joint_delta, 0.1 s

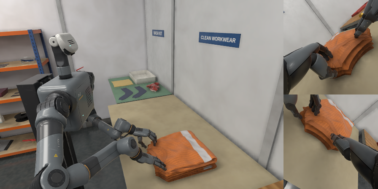R joints 18 66 -60 128 20 -57 56, 436 -159 66, -11 -5 -99, 93 34 -12, 29, tips 58 103 74, 33 142 96, 6 154 100, -22 144 97. L joints -12 14 -47 110 -46 -52 59, 464 35 80, 38 -2 -93, -92 3 -38, 46, tips 17 -15 123, 26 -78 124, 6 -78 124, -15 -78 121. Torso joints 732. Base. Camera 477 -856 791, -4 92 -38, 100 2 -6

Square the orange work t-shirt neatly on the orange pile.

R502499500498503499499499t501500500i500500500m500498502r500500500 L478510508465364577617501t500500500i500500500m500499500r500500500 B500500500
